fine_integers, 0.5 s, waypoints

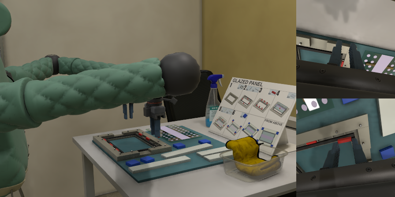R 685 68 79, 1 0 -100, 9 -100 1, 29. L 644 353 94, 0 0 -100, 99 13 0, 18. Camera 234 -1225 476, 31 94 -18, 95 -32 -3
68481,6844,7898,31337,1390,96,2908,64419,35273,9374,20662,23653,25,1808

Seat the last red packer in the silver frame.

68062,8428,5454,31377,1905,50,2324,64402,35271,9358,20769,23553,-8,1808
